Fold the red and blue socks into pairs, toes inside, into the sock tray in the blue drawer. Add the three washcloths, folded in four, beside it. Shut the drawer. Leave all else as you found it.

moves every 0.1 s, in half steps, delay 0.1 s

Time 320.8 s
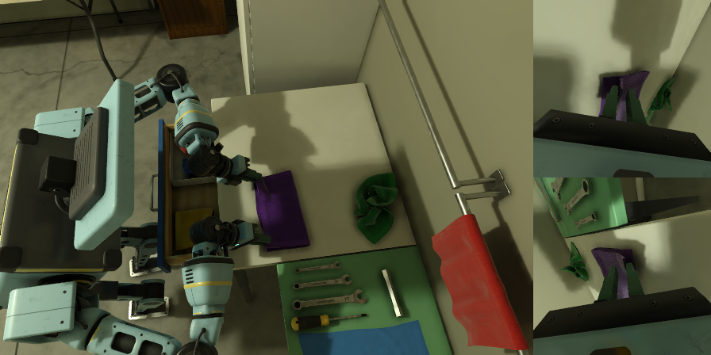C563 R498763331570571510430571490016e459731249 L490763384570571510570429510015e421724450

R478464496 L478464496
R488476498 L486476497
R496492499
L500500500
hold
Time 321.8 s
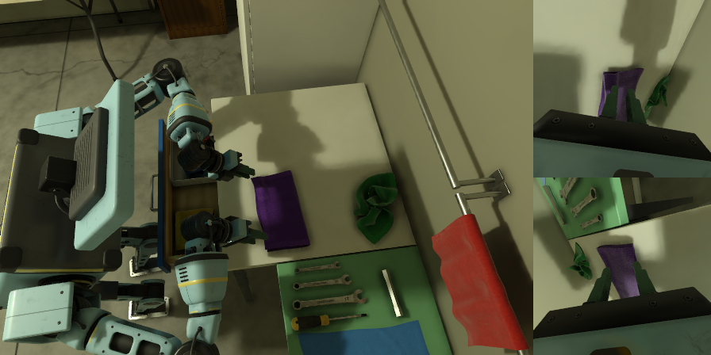C563 R493755330568573507428569494046e460727250 L485755385570570510570429510015e419720452

R516490515503528517500 L491490537
R515490517503528519500e508474544 L492490535501498496500
R515492517503528519500e506460544 L492490535501498496500
R516492515503528517500e503458539 L490490535501498496500
R513494517503526517500e501464539 L492490535501498496500
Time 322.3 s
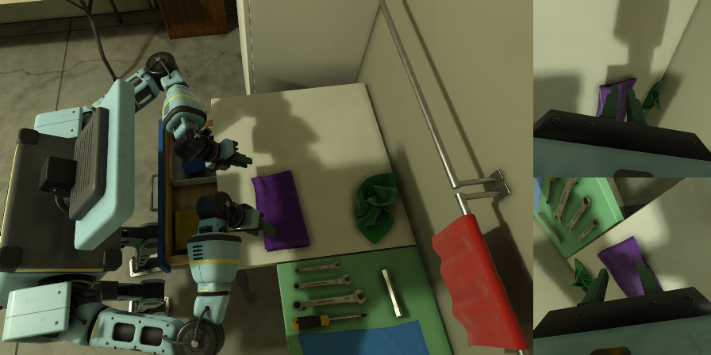C563 R497753334556583494419556514050e462721262 L482753394573568511567427511015e412720458

R513494517503526517500e499466538 L492488535501498496500
R511498516503528517500e498470542 L494488533501498496500
R511498516503528517536e498478544 L494488533501498496515
R509498518503526515500e497484540 L494490533501498496500
R509500518505528515500e495482538 L494488533
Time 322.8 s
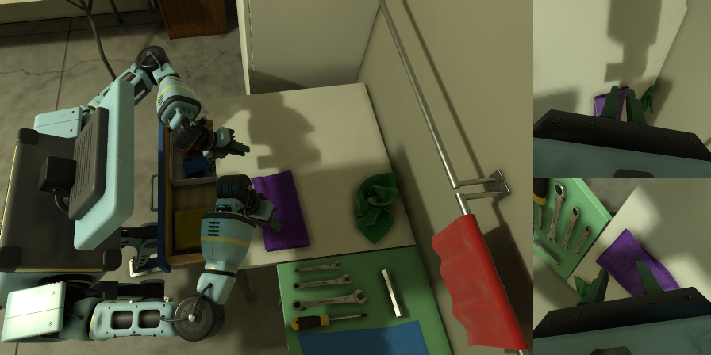C563 R501752339539591484417542537054e462713273 L480750403575565513564424511016e404720465

R511502518508528512500e496490534 L494488531500500498500
R511502520511528508500e498496534 L494490531501500496500
R508504522511530508500e497506530 L494490531
R509504520511530508500e497506530 L492490531500500498500
R510506522511528508500 L494488531500500498500
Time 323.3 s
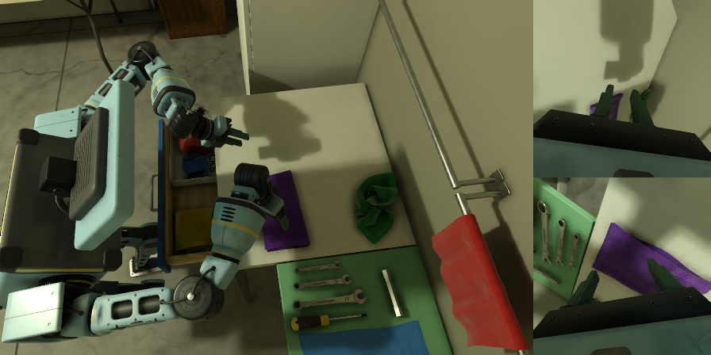C563 R503752344525595483427530561086e461711283 L478747412577563514562422511030e396720470

R510506522511528508500 L495488530501500496500
R508510522511530508500 L495490530
R508508522511530506500 L495488530500500498500
R506510523511528508500 L495488530501498496500
R506510523511528508500 L495488530
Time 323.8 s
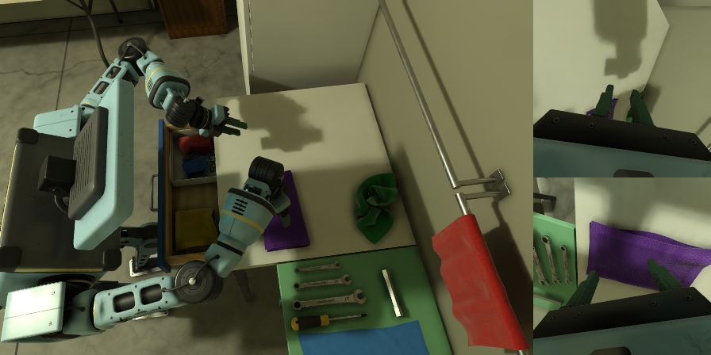C563 R506754350513598488445518581086e459713291 L477744420578561514560421511030e388719473

R506512523511530508500 L495488530500500498500
R506512523511530506500 L495488530501500496500
R506514523511528506500 L495486528
R506514523511528508500 L495488526500500498500
R505512519509522508500 L498490522500500498500
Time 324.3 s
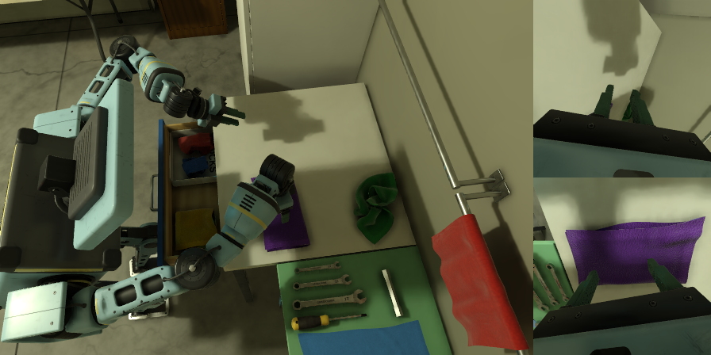C563 R507757356505600494465507594086e457716300 L475741427580559515558419511030e380720476

R504508513506516503500 L499494516
R501504504504508501500 L499496508
R500502500
hold
hold
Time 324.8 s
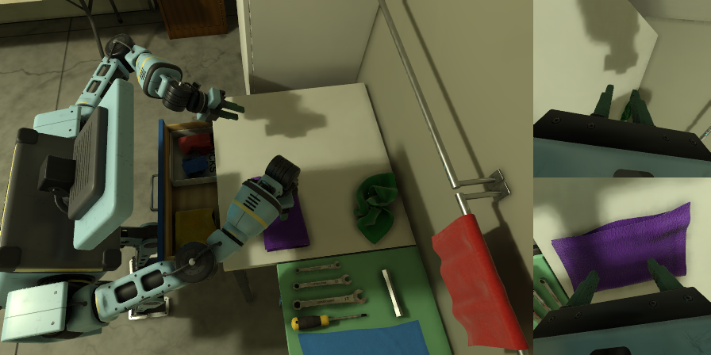C563 R508759359500600500480499598086e456717303 L475739431580558515557418511030e377720477

R500506500
R500512500
R500522500
R500528500
R498530500
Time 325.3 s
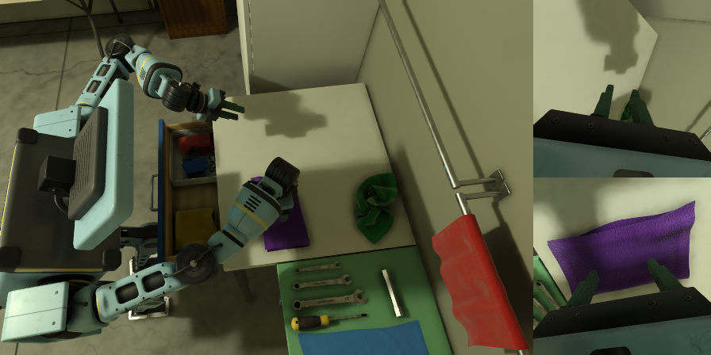C563 R508762359500600500480500598086e457718303 L475739431580558515557418511030e377720477

R498526500
R498522500498500500500
R500516500
R500508500
hold
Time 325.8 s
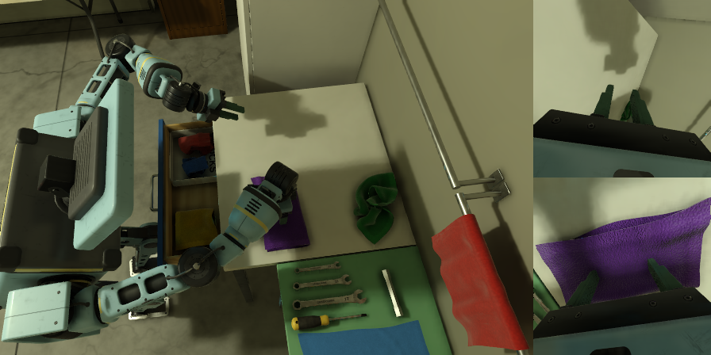C563 R507768359500600499480500598086e457722302 L475739431580558515557418511030e377720477

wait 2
R500502500
R500504500
R500506500
R500508500
R500508500
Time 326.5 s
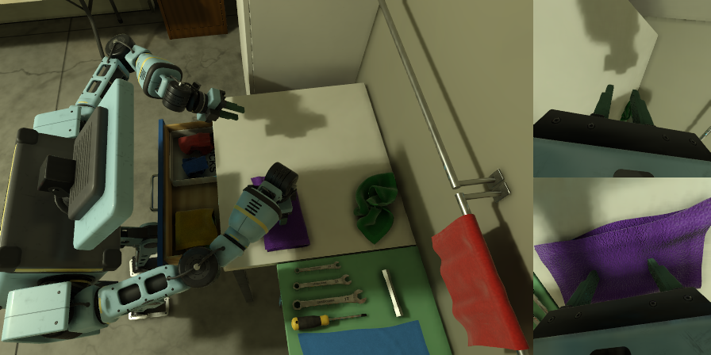C563 R507769359500600500480500598086e457723301 L475739431580558515557418511030e377720477

R500508500
R500508500
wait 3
R500508500500500500492
hold
hold
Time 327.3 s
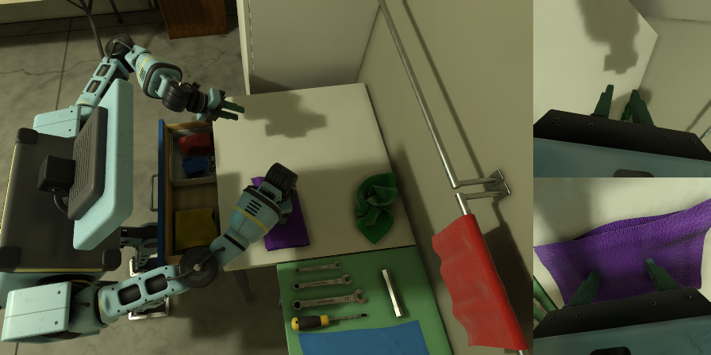C563 R507769359500600500480500598078e457723301 L475739431580558515557418511030e377720477

hold
R500508498500500500495
hold
hold
hold
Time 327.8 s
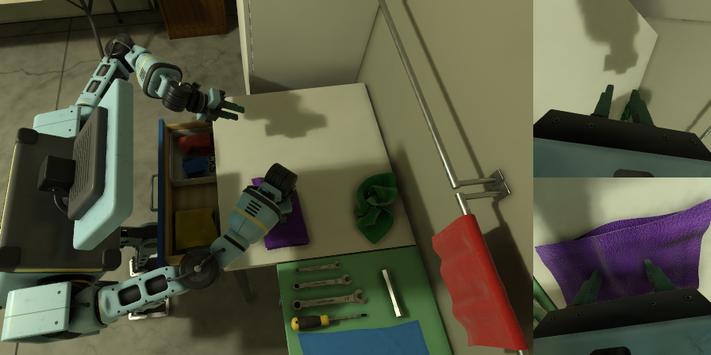C563 R507769359501600500480500598074e458723300 L475739431580558515557418511030e377720477

R500508498498500502494
hold
hold
hold
R500508500500500500494
